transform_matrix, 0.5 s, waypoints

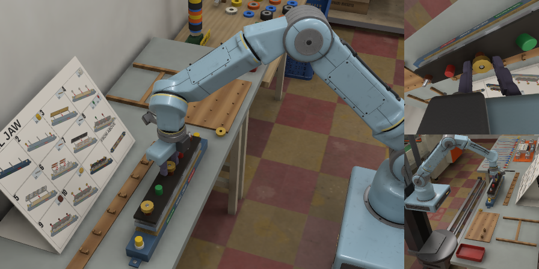R 613 149 113, 0 0 -100, 25 97 0, 34. Base. Camera 238 988 1003, 25 -71 -66, -94 -33 0
matrix: -0.968 0.252 0.001 0.613 0.252 0.968 -0.001 0.149 -0.001 -0.001 -1.000 0.113; gripper: 0.034
base: 0.000 0.000 0.000

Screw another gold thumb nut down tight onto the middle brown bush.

matrix: -0.985 0.170 0.000 0.614 0.170 0.985 -0.002 0.150 -0.001 -0.002 -1.000 0.113
